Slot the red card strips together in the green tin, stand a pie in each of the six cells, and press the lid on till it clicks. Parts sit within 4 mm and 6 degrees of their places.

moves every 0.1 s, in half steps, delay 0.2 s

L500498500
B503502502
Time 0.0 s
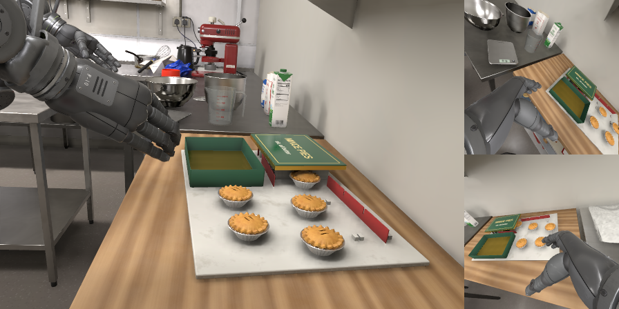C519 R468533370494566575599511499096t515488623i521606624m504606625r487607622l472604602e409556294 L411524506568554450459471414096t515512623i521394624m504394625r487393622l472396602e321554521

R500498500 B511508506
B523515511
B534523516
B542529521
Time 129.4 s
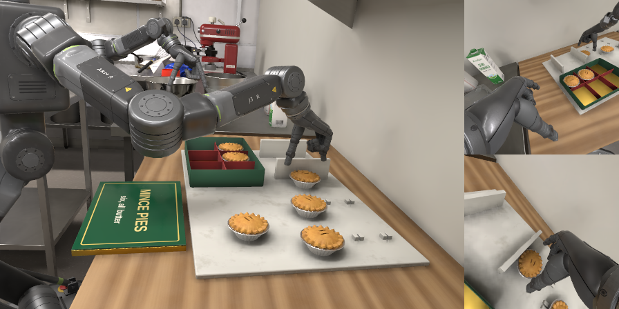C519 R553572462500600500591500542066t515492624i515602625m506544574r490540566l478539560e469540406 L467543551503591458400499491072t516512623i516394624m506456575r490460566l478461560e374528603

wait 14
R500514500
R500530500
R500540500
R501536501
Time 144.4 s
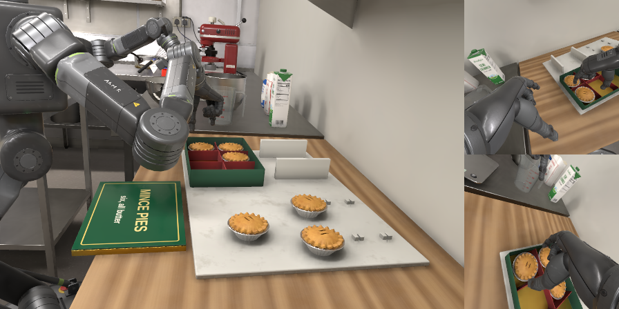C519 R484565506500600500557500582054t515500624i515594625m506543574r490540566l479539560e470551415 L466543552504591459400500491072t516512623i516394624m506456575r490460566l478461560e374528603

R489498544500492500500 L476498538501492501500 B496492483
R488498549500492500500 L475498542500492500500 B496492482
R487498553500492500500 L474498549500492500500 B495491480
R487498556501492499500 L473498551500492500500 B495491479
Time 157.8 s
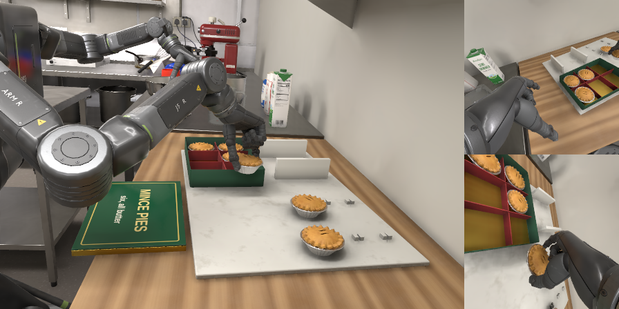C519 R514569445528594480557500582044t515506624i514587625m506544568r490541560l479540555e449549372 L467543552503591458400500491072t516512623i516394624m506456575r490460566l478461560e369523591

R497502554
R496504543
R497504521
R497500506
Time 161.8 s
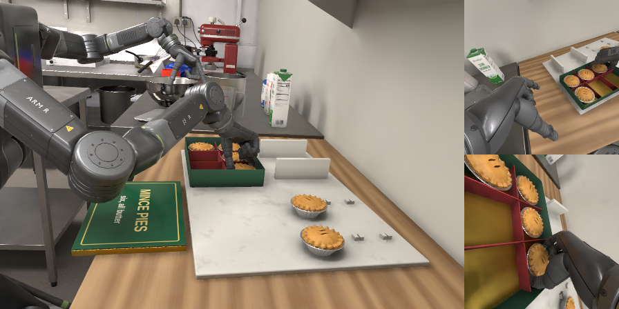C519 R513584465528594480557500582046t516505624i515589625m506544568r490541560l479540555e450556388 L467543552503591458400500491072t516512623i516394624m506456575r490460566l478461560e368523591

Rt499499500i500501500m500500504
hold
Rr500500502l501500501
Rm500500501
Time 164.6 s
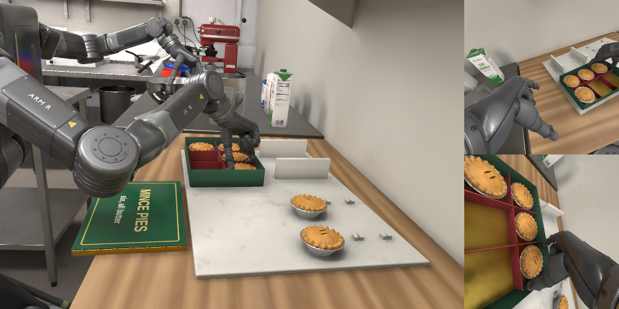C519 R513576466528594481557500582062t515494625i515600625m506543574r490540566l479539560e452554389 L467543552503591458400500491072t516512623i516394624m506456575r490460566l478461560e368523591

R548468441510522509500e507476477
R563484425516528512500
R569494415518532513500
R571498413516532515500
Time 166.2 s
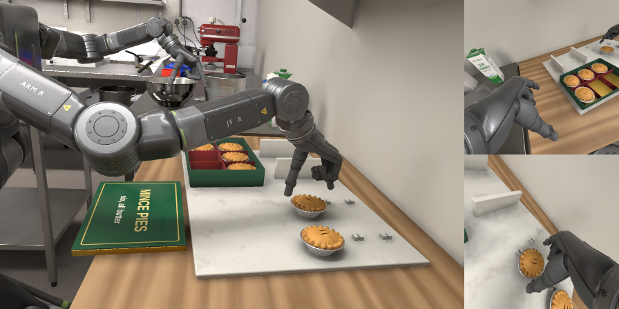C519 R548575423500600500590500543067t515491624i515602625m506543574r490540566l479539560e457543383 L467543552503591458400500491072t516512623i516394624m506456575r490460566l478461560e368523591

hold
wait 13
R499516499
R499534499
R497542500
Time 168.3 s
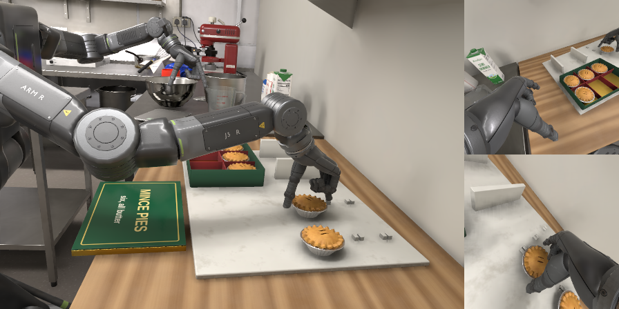C519 R548582424500600500590500543067t515491624i515602625m506543574r490540566l479539560e456545384 L467543552503591458400500491072t516512623i516394624m506456575r490460566l478461560e368523591

Rt500505501i500498501
Rt500511501i500492501
Rt500514500i500489500
Rt500511500i500490500
Rt500509499i500491499
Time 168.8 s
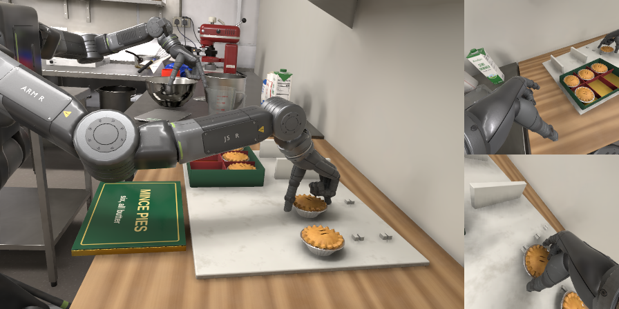C519 R549584424500600500590500543060t515496625i515598626m506543574r490540566l479539560e455546384 L467543552503591458400500491072t516512623i516394624m506456575r490460566l478461560e368523591

Rt500502500i500499500m500500499l500500499
Rt500503501i500499501m500500497r500500497l500500498
Rl500500497
Rt500506500i501493500m500500497r500500497
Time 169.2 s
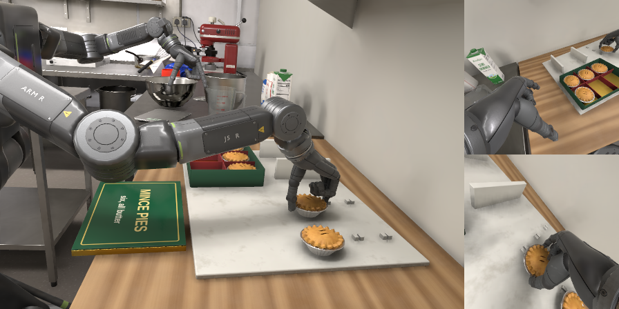C519 R549584424500600500590500543048t515504624i515591625m506543574r490540566l479539560e455546384 L467543552503591458400500491072t516512623i516394624m506456575r490460566l478461560e368523591

Rm500500497r499501498l500501498
Rr499501498l500501498
Rt500506500
hold
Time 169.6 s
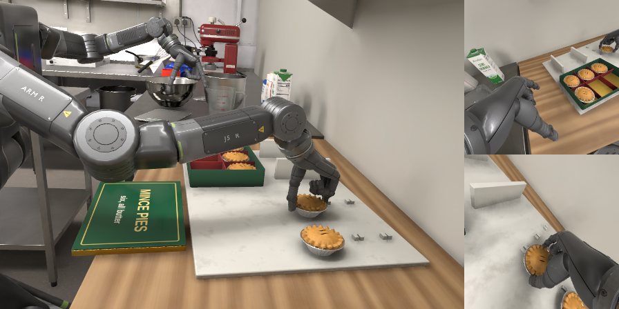C519 R549584424500600500590500543047t515505624i515590625m506543570r490540562l478540557e455546384 L467543552503591458400500491072t516512623i516394624m506456575r490460566l478461560e368523591

Rm500500499
R497488497
R497472497
R499452499
R497438500
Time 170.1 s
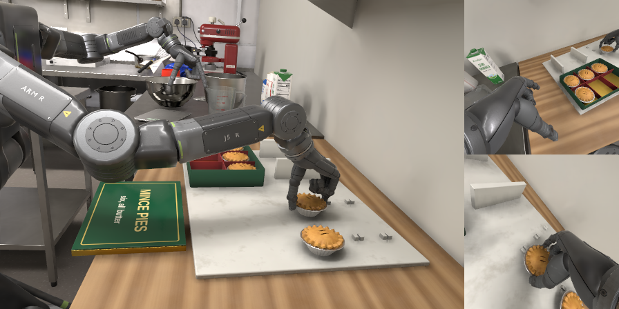C519 R548583423500600500590500543045t515506624i515589625m506543568r490541561l478540555e455546384 L467543552503591458400500491072t516512623i516394624m506456575r490460566l478461560e368523591

R481438515500496500500
R461446534500490500500
R439466555501484501500e491508486
R427486566501482501500
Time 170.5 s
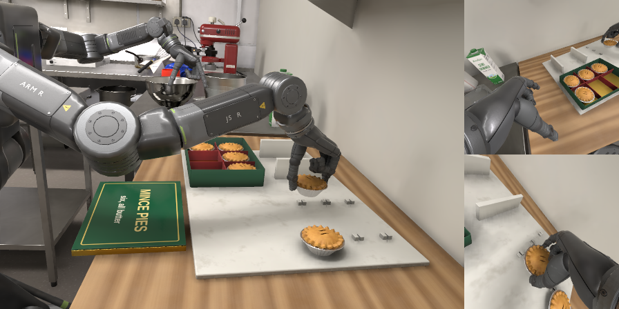C519 R546571426500600500590500544045t515507624i515589625m506543568r490541561l478540555e457542383 L467543552503591458400500491072t516512623i516394624m506456575r490460566l478461560e368523591

R423498570500480500500
R423500570500480500500
R421498572501480501500t501504500r500500499
R420498573501480501500
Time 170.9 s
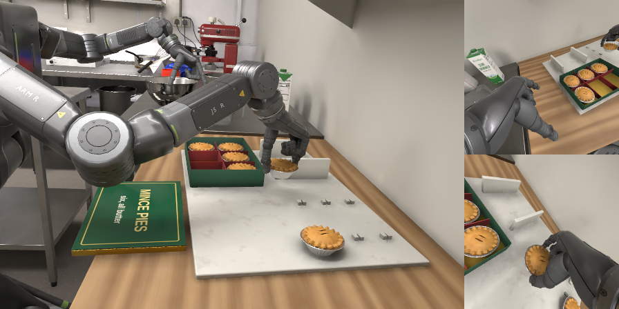C519 R532569440501600500583500556044t515507624i515589625m506543568r490541561l478540555e454546381 L467543552503591458400500491072t516512623i516394624m506456575r490460566l478461560e368523591

R423498570500480500500
R424496572500480500500
R423498570501480501500
R421498572500480503500t501505500i500495500
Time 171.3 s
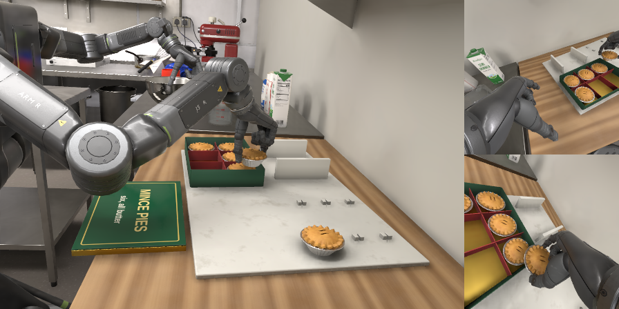C519 R518569453501600500575499566044t515507624i515589625m506543568r490541561l478540555e452551383 L467543552503591458400500491072t516512623i516394624m506456575r490460566l478461560e368523591

R423498570500480500500
R424498569500480500500
R432500560501482501500
R444500549501486501500
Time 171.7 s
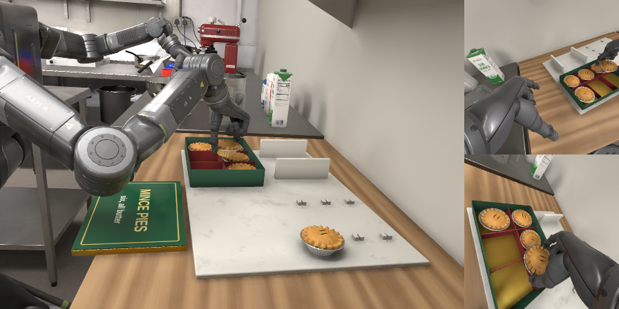C519 R500569470501600500564500577043t516508624i515588625m506543568r490541560l478540555e452554389 L467543552503591458400500491072t516512623i516394624m506456575r490460566l478461560e368523591

R458502537500492500500
R465504530
R478504518
R489500506501500501500
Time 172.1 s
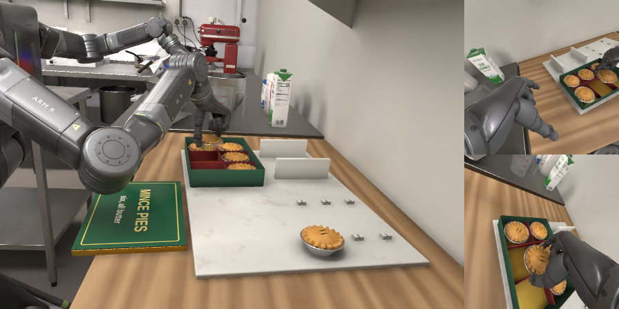C519 R489569481500600500557500582043t516508624i515588625m506543568r490541560l478540555e451556395 L467543552503591458400500491072t516512623i516394624m506456575r490460566l478461560e368523591

hold
hold
R500498497
Rt499504500
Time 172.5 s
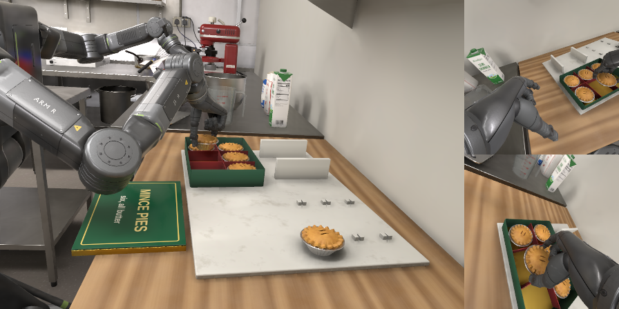C519 R487570483500600500557500582043t516508624i515587625m506543568r490541560l478540555e451557397 L467543552503591458400500491072t516512623i516394624m506456575r490460566l478461560e368523591

hold
hold
hold
hold
hold
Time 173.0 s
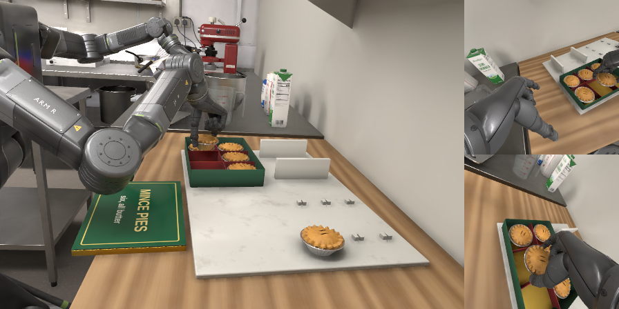C519 R487570483500600500557500582042t515508624i515587625m506543568r490541560l478540555e451557397 L467543552503591458400500491072t516512623i516394624m506456575r490460566l478461560e368523591

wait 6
R500508500
R500520500
R500532500
R500538497
R500538497
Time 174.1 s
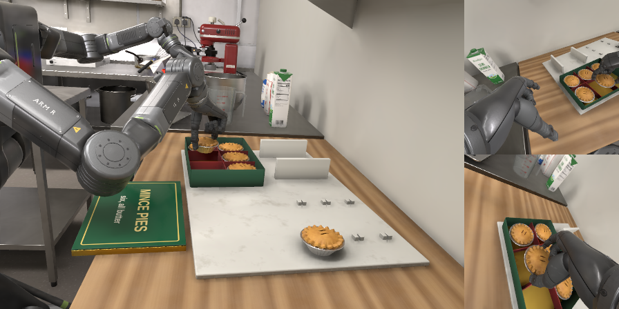C519 R487573483500600500557500582042t515508624i515587625m506543568r490541560l478540555e450558397 L467543552503591458400500491072t516512623i516394624m506456575r490460566l478461560e368523591

R497534497
R497528497
R499520499t500503500i500497500
R500510497t500501500i500499500
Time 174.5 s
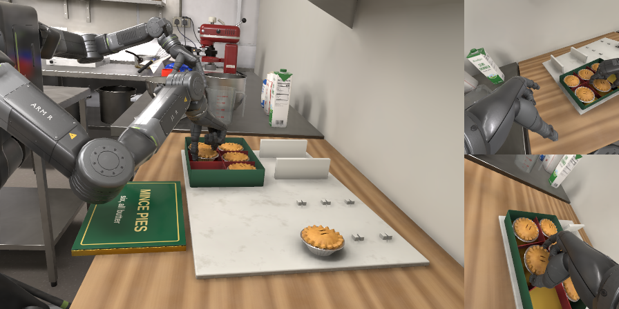C519 R487580483500600500557500582042t515508624i515587625m506543568r490541560l478540555e448562395 L467543552503591458400500491072t516512623i516394624m506456575r490460566l478461560e368523591

Rt500499500i500501500
Rt500498500i500501500
R499498499t500498500i500502500
Rt500497500i500503500
Rt500494500i500505500m500500501r500500501l500500501
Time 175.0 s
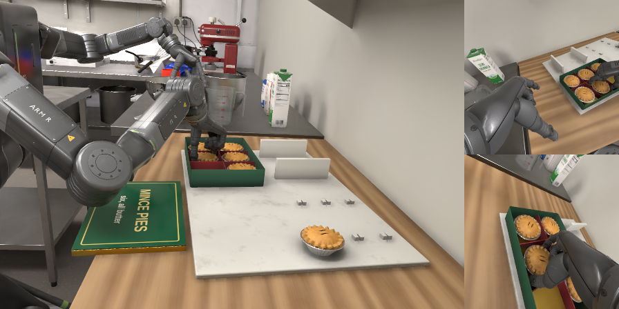C519 R487583483500600500557500582045t515506624i515589625m506543568r490541560l478540555e446563395 L467543552503591458400500491072t516512623i516394624m506456575r490460566l478461560e368523591

Rm500500503r500500502l500500502
Rt500496500m500500505
Rr500500502l500500502
Rm500500503r500500502
Rr500500502
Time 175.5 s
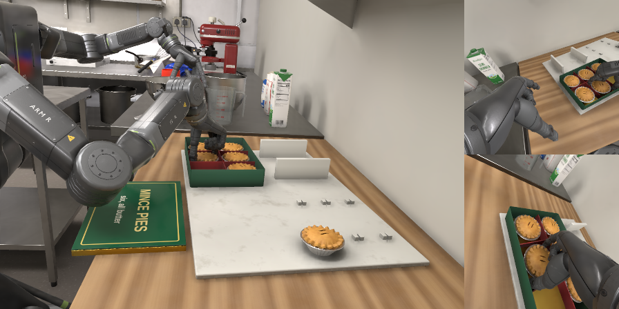C519 R487583483500600500557500582053t515501624i515594625m506543571r490541562l478540557e446563395 L467543552503591458400500491072t516512623i516394624m506456575r490460566l478461560e368523591

Rr500500502l501500501
hold
Rr500500501
Rl500499501
hold
hold
hold
Rl501500500
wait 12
R500494497
R500478497
R500460500t500498500i500502500
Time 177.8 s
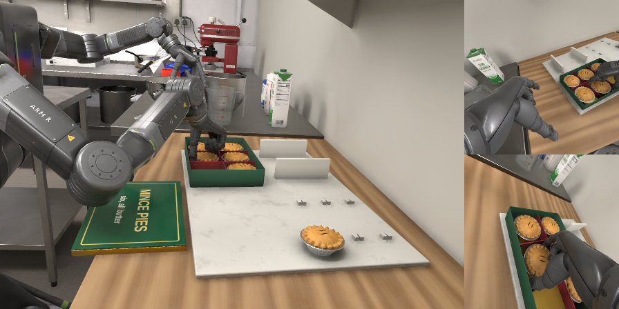C519 R487583483500600500557500582054t515500624i515594625m506543574r490541566l479539559e446563395 L467543552503591458400500491072t516512623i516394624m506456575r490460566l478461560e368523591

R500442497t500492500i500507500
R504434490t500492500i500508500
R524450459500506500500
R543476429500512500500
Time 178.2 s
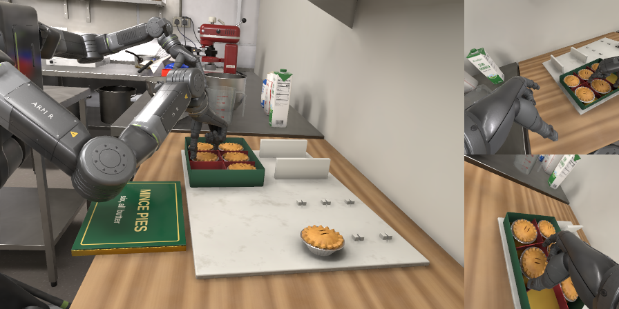C519 R488576483500600500557500582059t515497625i515597625m506543574r490541566l479539559e449560396 L467543552503591458400500491072t516512623i516394624m506456575r490460566l478461560e368523591

R555494410500516500500
R558498404500516500500
R558498404500516500500
R558498407500516500500
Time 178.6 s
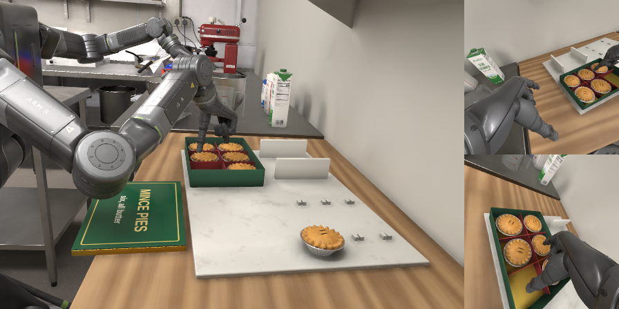C519 R495570471500600501563500578066t515492624i515602625m506543574r490541566l479539559e450556389 L467543552503591458400500491072t516512623i516394624m506456575r490460566l478461560e368523591

R558498407500516500500e493482448
R558498407500514500500
R559496405500516500500
R556498405499516499500
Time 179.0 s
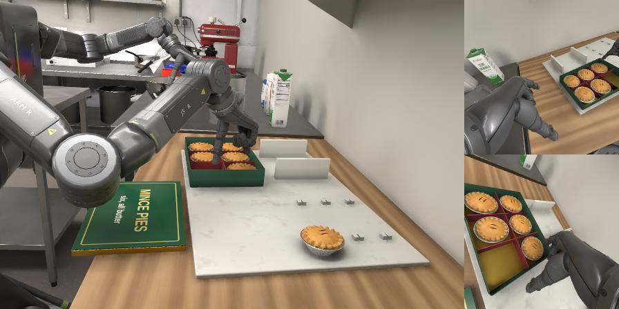C519 R508570452500600500571500570066t515492624i515602625m506543574r490541566l479539559e448554377 L467543552503591458400500491072t516512623i516394624m506456575r490460566l478461560e368523591

R556498408499516499500
R558498407500516500500
R558496407501516499500
R556498405501514499500
